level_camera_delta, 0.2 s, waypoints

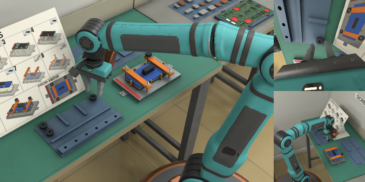R -84 940 1002, 1 100 1, -90 0 44, 34. Camera 984, 4 68 73, 100 -6 0

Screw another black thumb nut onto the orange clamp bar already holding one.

R497505497499497500500
